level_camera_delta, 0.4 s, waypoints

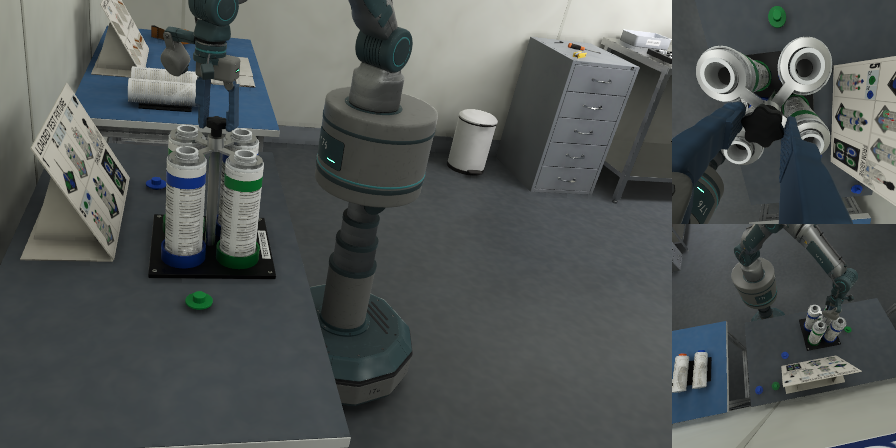R -210 509 1324, -1 100 -1, -98 0 20, 48. Base. Camera 1584, 7 48 88, 99 -15 0

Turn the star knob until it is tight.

R502499506500526500491 B500500500
